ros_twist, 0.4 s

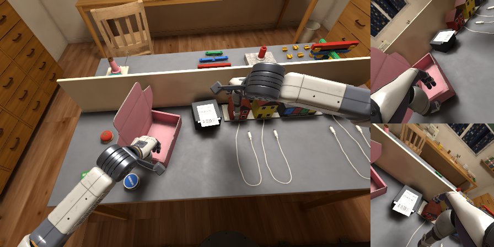R 581 23 225, 0 0 -100, 100 0 0, 96, tips 15 -12 123, 23 106 124, 6 106 125, -10 40 66, -21 39 60. L 456 321 100, 0 1 -100, -95 30 0, 36, tips 15 -21 124, 24 -72 125, 6 -72 125, -10 -40 66, -22 -39 60. Base. Camera 198 180 696, 55 2 -83, -4 -100 -5

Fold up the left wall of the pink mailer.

right_twist: {linear: {x: 0.000, y: 0.000, z: 0.000}, angular: {x: 0.00, y: 0.00, z: 0.00}}
right_gripper: {position: 0.096}
right_thumb: {thumb_x: 0.000, thumb_y: 0.000, thumb_z: 0.000}
right_index: {index_x: 0.000, index_y: 0.000, index_z: 0.000}
right_middle: {middle_x: 0.000, middle_y: 0.000, middle_z: 0.000}
right_ring: {ring_x: 0.000, ring_y: 0.000, ring_z: 0.000}
right_little: {little_x: 0.000, little_y: 0.000, little_z: 0.000}
left_twist: {linear: {x: 0.002, y: 0.002, z: -0.085}, angular: {x: 0.00, y: 0.00, z: 0.00}}
left_gripper: {position: 0.026}
left_thumb: {thumb_x: 0.000, thumb_y: -0.013, thumb_z: 0.000}
left_index: {index_x: 0.000, index_y: 0.015, index_z: 0.000}
left_middle: {middle_x: -0.002, middle_y: 0.013, middle_z: 0.000}
left_ring: {ring_x: 0.000, ring_y: 0.000, ring_z: 0.000}
left_little: {little_x: 0.000, little_y: 0.000, little_z: 0.000}
cmd_vel: {linear: {x: 0.000, y: 0.000}, angular: {z: 0.000}}
